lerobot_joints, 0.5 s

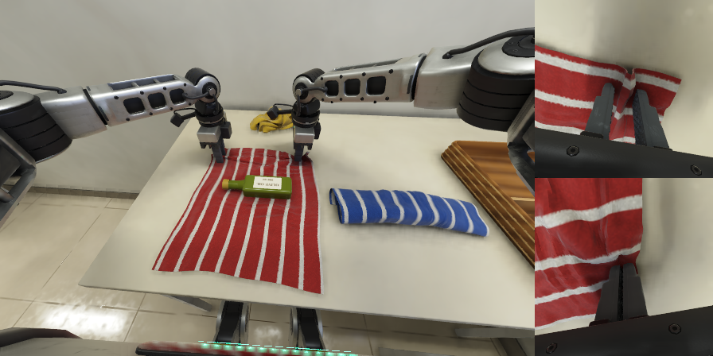R joints 99 12 -117 66 -71 71 -39, 538 -70 13, 1 0 -100, 100 -3 1, 2. L joints 85 31 -91 77 -93 85 -46, 528 170 13, 0 0 -100, 100 -3 0, 21. Torso joints 315. Base. Head 3 49. Camera 117 4 385, 66 3 -75, 5 -100 0
{"right_j1.pos": 99.3, "right_j2.pos": 11.7, "right_j3.pos": -117.1, "right_j4.pos": 66.0, "right_j5.pos": -70.7, "right_j6.pos": 71.2, "right_j7.pos": -39.4, "right_grip.pos": 2, "left_j1.pos": 85.2, "left_j2.pos": 31.5, "left_j3.pos": -91.2, "left_j4.pos": 76.8, "left_j5.pos": -93.3, "left_j6.pos": 85.4, "left_j7.pos": -46.0, "left_grip.pos": 19, "t1.pos": 314.6, "forward.pos": 0.0, "left.pos": 0.0, "turn_left.pos": 0.0, "pan.pos": 2.9, "tilt.pos": 48.7}

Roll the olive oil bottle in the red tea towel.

{"right_j1.pos": 98.8, "right_j2.pos": 11.5, "right_j3.pos": -117.3, "right_j4.pos": 65.6, "right_j5.pos": -70.6, "right_j6.pos": 71.3, "right_j7.pos": -39.7, "right_grip.pos": 0, "left_j1.pos": 84.8, "left_j2.pos": 31.0, "left_j3.pos": -91.3, "left_j4.pos": 75.3, "left_j5.pos": -93.0, "left_j6.pos": 85.4, "left_j7.pos": -47.0, "left_grip.pos": 10, "t1.pos": 314.1, "forward.pos": 0.0, "left.pos": 0.0, "turn_left.pos": 0.0, "pan.pos": 3.0, "tilt.pos": 48.7}
